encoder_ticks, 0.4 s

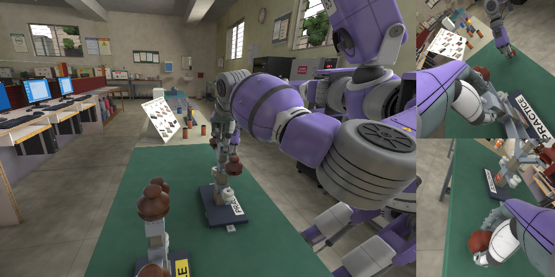R joints 114 79 -110 104 121 -44 -69, 422 -298 50, 1 0 -100, 29 96 0, 43, tips 15 16 124, 24 74 125, 6 74 125, -10 42 58. L joints 109 34 -68 100 93 -71 -17, 505 5 229, 2 0 -100, -19 98 0, 30, tips 16 -22 125, 24 -68 125, 7 -67 125, -10 -43 56. Torso joints 384. Base. Camera 557 574 456, -1 -94 -34, -100 0 2
3347,2947,795,3231,3420,1542,1260,43,15,16,124,24,74,125,6,74,125,-10,42,58,3285,2436,1272,3186,3102,1246,1857,30,16,-22,125,24,-68,125,7,-67,125,-10,-43,56,384,0,0,2048

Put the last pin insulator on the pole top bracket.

3420,2919,854,3349,3343,1469,1440,28,17,35,121,23,65,123,6,64,123,-10,42,56,3320,2433,1294,3181,3127,1210,1874,40,16,-16,125,24,-74,125,7,-75,125,-10,-42,58,384,0,0,2048
